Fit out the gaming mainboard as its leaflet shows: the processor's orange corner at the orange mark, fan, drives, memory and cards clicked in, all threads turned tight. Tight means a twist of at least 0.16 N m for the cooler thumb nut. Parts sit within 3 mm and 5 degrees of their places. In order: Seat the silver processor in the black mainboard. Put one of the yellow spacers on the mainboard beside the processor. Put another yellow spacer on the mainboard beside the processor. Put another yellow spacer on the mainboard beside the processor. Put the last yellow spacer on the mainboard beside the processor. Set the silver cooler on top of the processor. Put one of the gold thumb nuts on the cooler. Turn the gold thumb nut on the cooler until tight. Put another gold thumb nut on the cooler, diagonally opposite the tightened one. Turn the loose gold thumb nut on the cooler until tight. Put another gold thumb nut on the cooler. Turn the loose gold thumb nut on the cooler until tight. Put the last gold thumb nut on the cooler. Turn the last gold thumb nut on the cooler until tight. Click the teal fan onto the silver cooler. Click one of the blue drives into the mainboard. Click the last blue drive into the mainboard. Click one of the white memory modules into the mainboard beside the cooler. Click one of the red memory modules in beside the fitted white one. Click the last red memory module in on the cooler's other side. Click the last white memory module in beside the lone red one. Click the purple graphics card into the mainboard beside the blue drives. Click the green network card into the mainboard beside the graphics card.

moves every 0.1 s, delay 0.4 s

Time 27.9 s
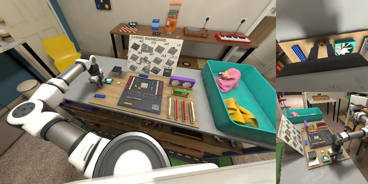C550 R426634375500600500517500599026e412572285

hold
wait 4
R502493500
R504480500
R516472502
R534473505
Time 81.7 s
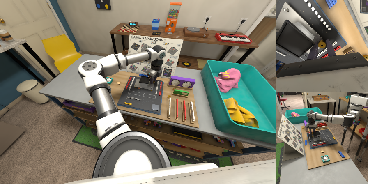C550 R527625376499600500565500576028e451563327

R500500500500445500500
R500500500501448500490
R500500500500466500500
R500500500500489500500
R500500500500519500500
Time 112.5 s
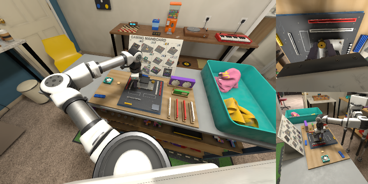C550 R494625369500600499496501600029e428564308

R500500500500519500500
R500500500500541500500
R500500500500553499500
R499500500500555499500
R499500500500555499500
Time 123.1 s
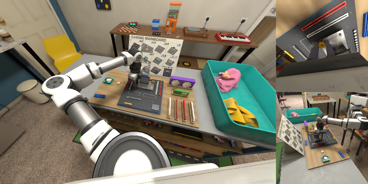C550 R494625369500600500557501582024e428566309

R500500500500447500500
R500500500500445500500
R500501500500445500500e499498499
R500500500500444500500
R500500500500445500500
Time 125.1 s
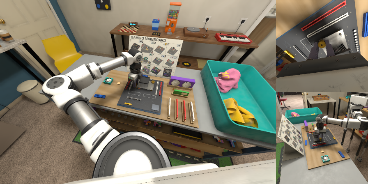C550 R494625369500600499557501582024e428566309

R501499500500447500500
R501500500500445501500e501495500
R500500500500445501500
R500500500500445500500
R500499500500445500500
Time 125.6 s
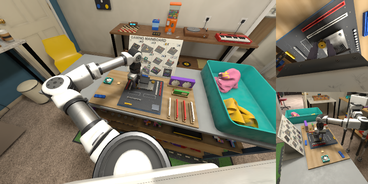C550 R494625369500600499543501590029e427566308

R500500500500448500489
R500500500500466500500
R500500500500489500500
R499500500500519500500
R500500500500541500500
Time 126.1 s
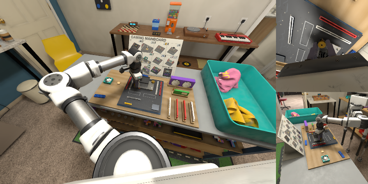C550 R494625369500600499451501587029e428562308

R500500500500553500500
R500500500500555500500
R499500500500555499500
R499500501500555499500
R499500501500555500500
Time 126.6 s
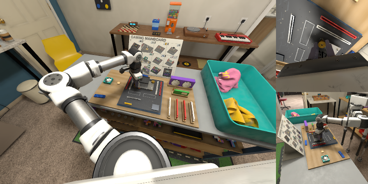C550 R494625369500600499465501594024e428562308

R499500501500552500510
R499500501500534500505
R499500501500511500500
R500500501501481500500
R501500500500459500500e500499500
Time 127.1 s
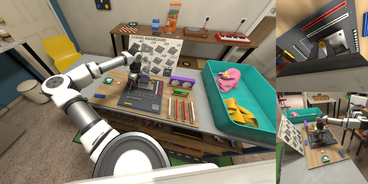C550 R494625369500600499557501582024e428566309

R500500500500447501500
R500500500500445501500
R500500500500445500500
R500500499500445500500
R500500500500445500500
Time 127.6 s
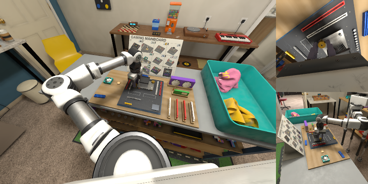C550 R494625369500600499543501590029e427566309

R500500500500448500489
R500500500500466500500e500500500
R500500500500486500500
hold
hold
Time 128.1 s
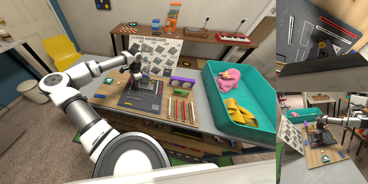C550 R494625369500600499451501587029e428563308

R500500501500500500493
R500500501500500500504
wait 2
R500500500501522500500
R500500501501543500500
R500500501500554500500
R500500501500555500500
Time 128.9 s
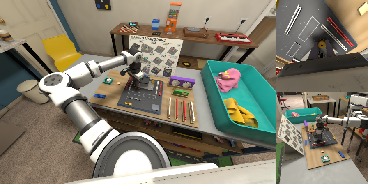C550 R494625369500600499434501575024e428563308

R500500501500555500500
R500500501500555500500
R500500501500555499500
R500500501500552499510
R500500501500534500505
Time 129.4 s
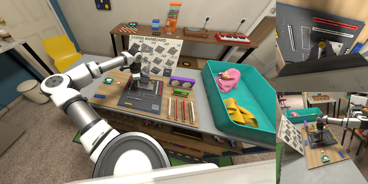C550 R494625369500600500494500600024e428565308

R500500501500511500500
R500500500500482500500
R500500500500459500500
R500500500500447500500
R500500500500445500500
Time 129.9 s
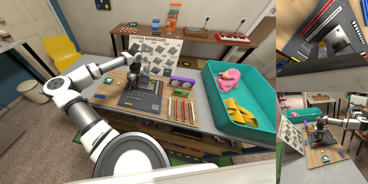C550 R494625369500600499571501570025e427567309

R500500500500445501500
R500500500500445501500e501495500
R500500500500445500500
R500500500500448500489
R500499500500466500500
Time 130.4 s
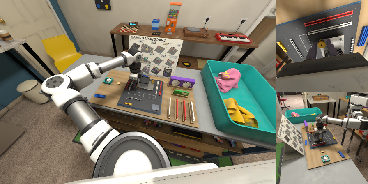C550 R494625369500600499516501599033e428565308

R500500500500489500500
R500500500500519500500
R500500500500541500500
R500500500500553500500
R500499500500555499500
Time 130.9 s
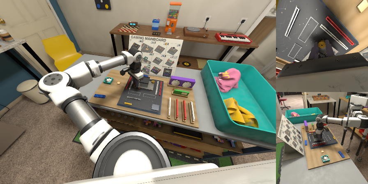C550 R494625369500600499436501577023e428562308

R500499500500555499500
R500499501500555499500
R499499501500555500500
R499499501500552500510
R500499501500534500506
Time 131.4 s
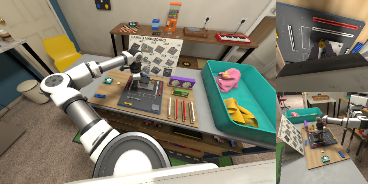C550 R494625369500600499494501600023e428564308

R500499501500511500500
R500499501500481500500
R500500500500459500500
R500500500500447500500
R500500500500445500500e500496499
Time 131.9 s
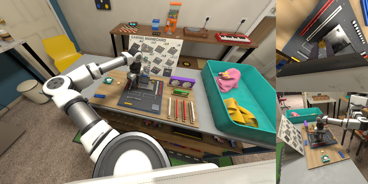C550 R494625369500600499571501570023e427567309

R500500500500445500500
R500501500500445500500
R500500500500445501500
R500500499500448501490e501494500
R500500500500466500500
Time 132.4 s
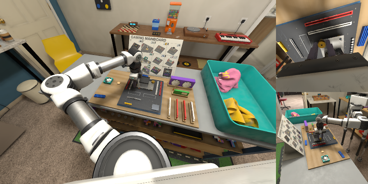C550 R494624369500600500516500599029e428565308

R500500500500489500500
R500500500500519500500
R500500500500541500500
R500500500500553499495
R500500500500555499500
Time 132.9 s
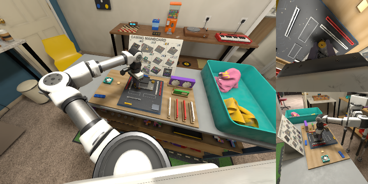C550 R494625369500600499436500577023e428562308

R500500500500555499500
R500500501500555500500
R500500501500555500500
R500500501500552500510
R500500501500534500506
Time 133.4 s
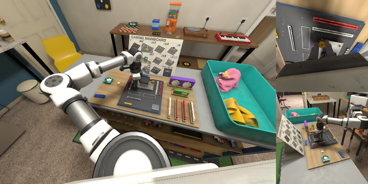C550 R494625369500600500494500600023e428564308

R500500501500511500500
R500500501500481500500
R500500500500459500500
R500500500500447500500
R500500500500445500500e499498499
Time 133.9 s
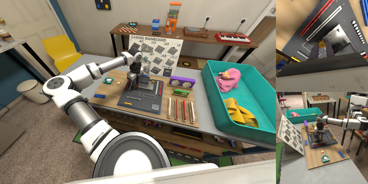C550 R494625369500600500571501570023e428567309

R500500500500445500500
R500500500500445500500
R499500500500445501500
R500500500500448500490
R500500500500466500500
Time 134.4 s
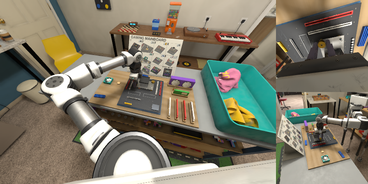C550 R494625369500600500516501599029e428565309

R500500499500486500500
R500500500
hold
hold
R500500500500500500495
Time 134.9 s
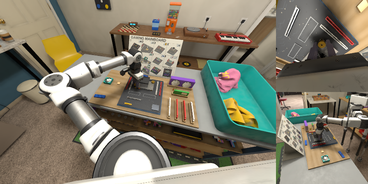C550 R494625369500600499436500577029e428563308

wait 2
R500500500500522500500
R500500500500543500500
R500500500500554500500
R500500500500555499500
R500500501500555499500
R500500501500555500500
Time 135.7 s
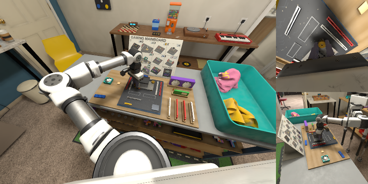C550 R494625369500600499441500581023e428563308

R500500501500555500500
R500500501500552500510
R500500501500534500506
R500500501500511500500
R500500500500481500500
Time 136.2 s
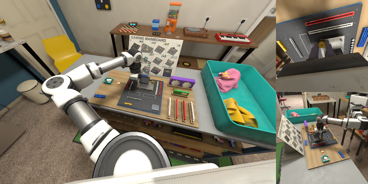C550 R494625369500600499532501595023e428566309

R500500499500459500500
R500500500500447500500e500496499
R500500500500445500500
R500500500500445501500
R500499500500445501500
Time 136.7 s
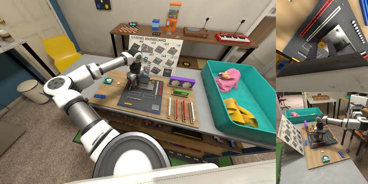C550 R494625369500600499566501575033e428567309

R500500500500445500500e500495499
R500500500500448500490
R500500500500466500500
R500500500500489500500
R500500500500519500500
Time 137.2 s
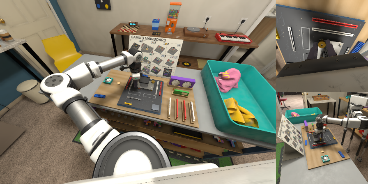C550 R494625369500600499488501599029e428563309

R500500500500541500500
R500500500500553500500
R500500500500553500494
R499500500500542499500
R500500500500492500500
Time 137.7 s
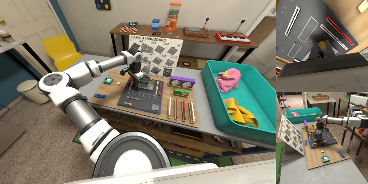C550 R494625369500600499442501582023e428562308

hold
hold
hold
hold
R500500500500501500493
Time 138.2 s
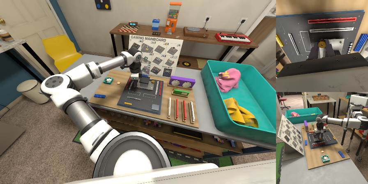C550 R494625369500600499508501600024e428565308

R500500500500501500504
R500500500500503500500
R500500500500506500500
R500500500500508500500
R500500500500508500500
hold
R500500500500503500500
hold
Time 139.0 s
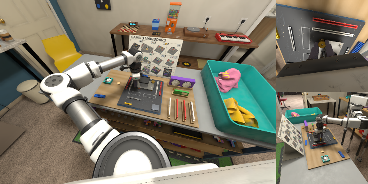C550 R494625369499600499487501599023e428564309

hold
R500500500500502500510
R500500500500501500506
hold
hold
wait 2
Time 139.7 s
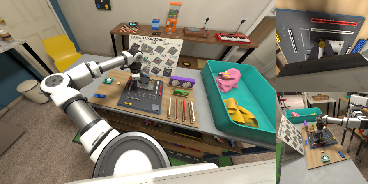C550 R494625369499600499495501600023e428564309

R500498500
R501486500
R502471500
R510460502500497500500
R521458504500493500507
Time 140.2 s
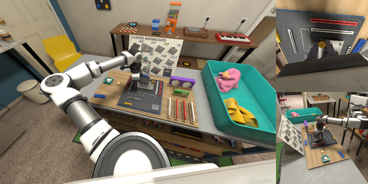C550 R494625369499600499495501600029e428564309

R538470507500488500500
R551485509500484500500
R558496510500481500500
R560498510500480499500
R560498510500480499500
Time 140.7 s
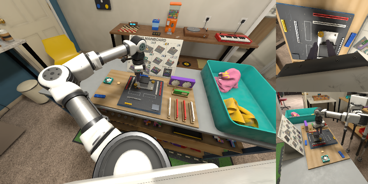C550 R500609370499600500489500599031e431557310

R559498511500481500500
R559499511501481500500
R559499510501481500500
R559499510501481500500
R559499510501481499500
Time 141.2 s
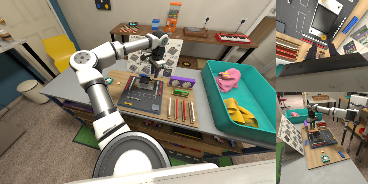C550 R526606374500600499460501592036e451552325

R559500511501481499500
R558501511501481499500
R557507511500481500500
R553515510500482500500
R540532507501487500500
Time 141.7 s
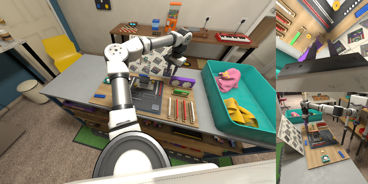C550 R559606380500600499430500571036e478550334

R525545505501492500500
R512547504
R505537502500498499500
R502520500
hold
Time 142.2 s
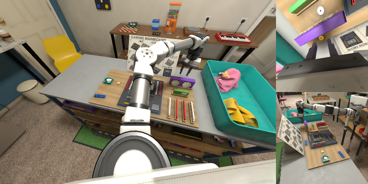C550 R584615384499600499413500548036e506555337

hold
hold
R499507503501500500500
R499514504
R499517503501500501500
R500514501
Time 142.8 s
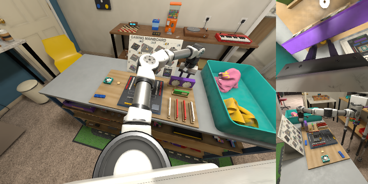C550 R586627384500600499411500546036e509563338

R500509500
hold
hold
R500500500500500500464
hold
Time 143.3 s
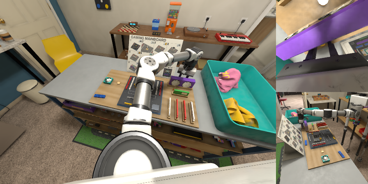C550 R586633385499600501411499546036e509565338

hold
hold
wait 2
R500497500
R500487500
R499474500500501500500
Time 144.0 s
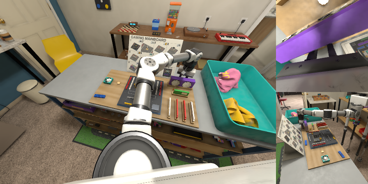C550 R586634385499600501411499546025e509566338

R497460499
R494452497500502500500
R488449494500505500500
R480454491500508500500
R467467488499511500500
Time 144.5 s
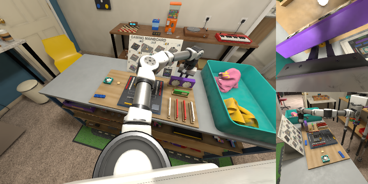C550 R586631385499600501411499546024e509563338

R457481484499515501500
R451492481499517501500
R449497480499518500500
R448500480499518500500
R448502480499519500500
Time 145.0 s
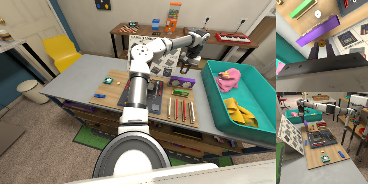C550 R578607382500600501417499556024e499551336

R449503480499519501500e449504485
R449503480499518501500
R449504481499518500500
R451508481499518500500
R458519484499515500500
